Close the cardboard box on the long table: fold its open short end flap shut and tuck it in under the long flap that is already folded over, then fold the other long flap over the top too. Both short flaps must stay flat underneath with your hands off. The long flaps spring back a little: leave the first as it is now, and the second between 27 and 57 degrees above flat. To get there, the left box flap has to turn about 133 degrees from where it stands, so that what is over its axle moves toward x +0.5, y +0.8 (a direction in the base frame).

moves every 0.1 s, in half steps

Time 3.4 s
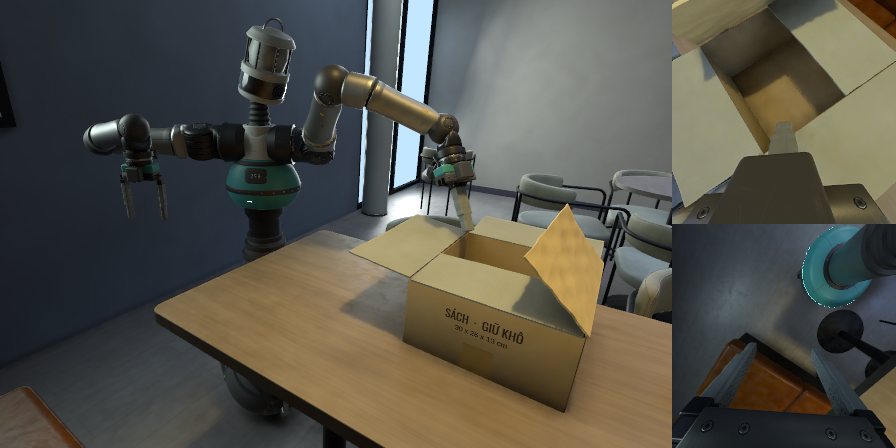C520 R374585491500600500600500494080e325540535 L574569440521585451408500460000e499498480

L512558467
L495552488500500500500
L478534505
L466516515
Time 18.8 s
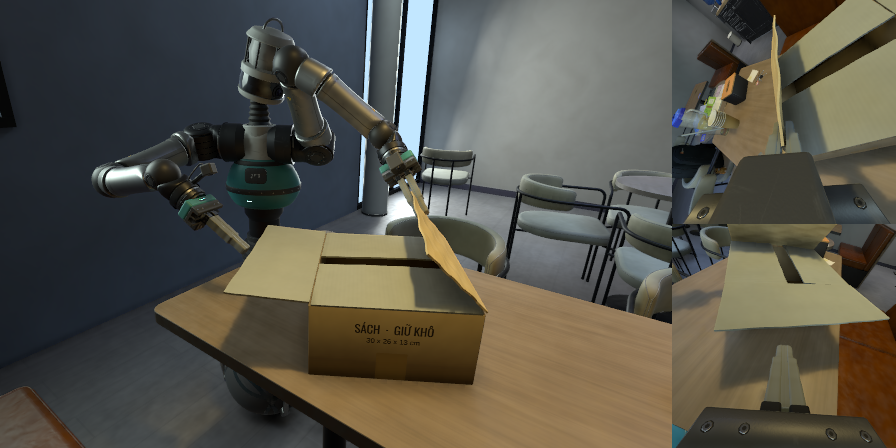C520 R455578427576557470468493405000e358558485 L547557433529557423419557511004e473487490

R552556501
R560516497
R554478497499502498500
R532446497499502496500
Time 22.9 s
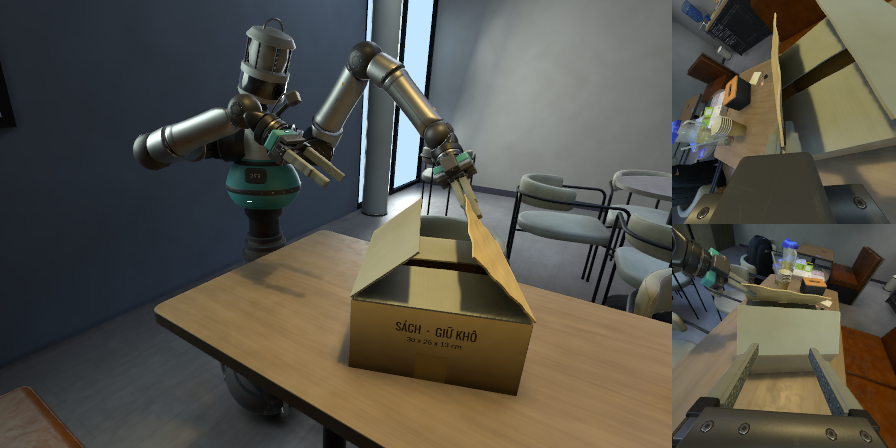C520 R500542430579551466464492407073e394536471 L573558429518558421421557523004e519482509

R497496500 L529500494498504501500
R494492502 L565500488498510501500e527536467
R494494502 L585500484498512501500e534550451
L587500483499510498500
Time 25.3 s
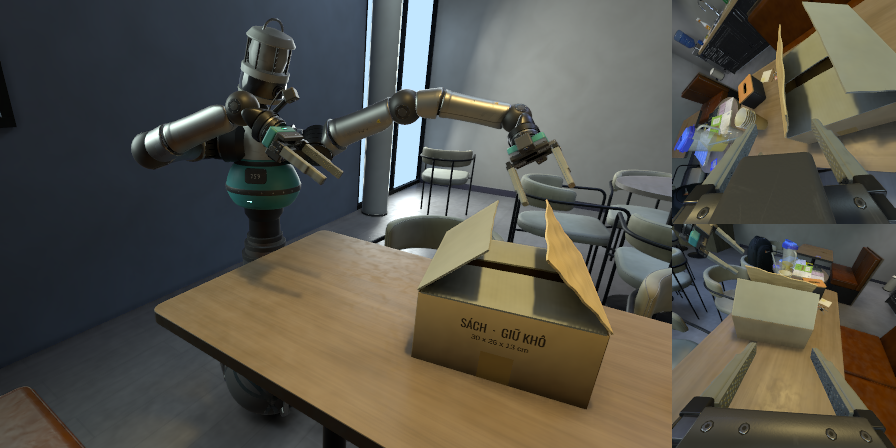C520 R499540430579551466464492407080e393536471 L610547438502558418427557539080e545509508

hold
hold
L499500498
hold
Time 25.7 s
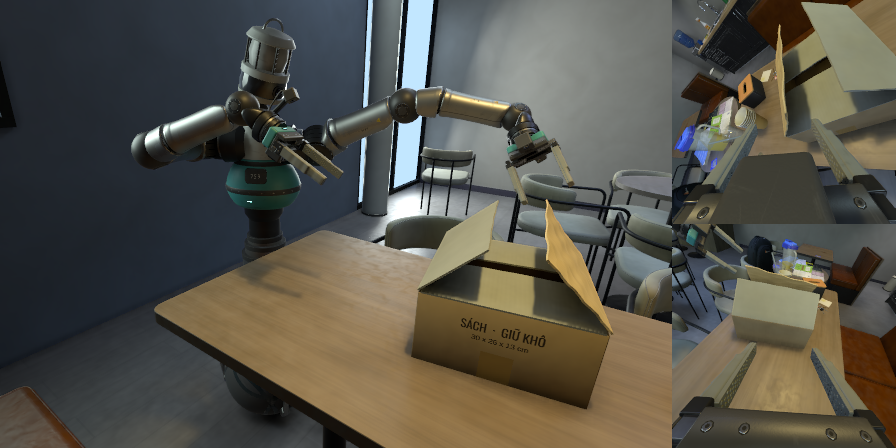C520 R499540430579551466464492407080e393536471 L610547439502558419427557539080e545508509

hold
hold
hold
hold
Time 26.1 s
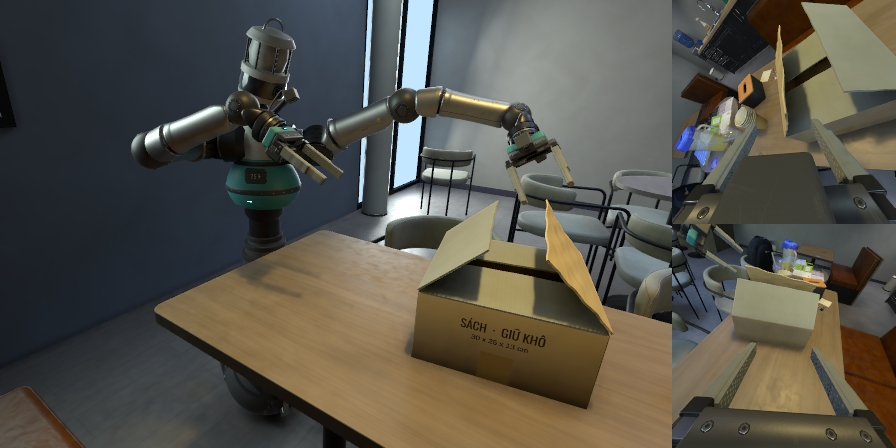C520 R499540430579551465464492407080e393536471 L610547439502558419427556539080e545508509

done
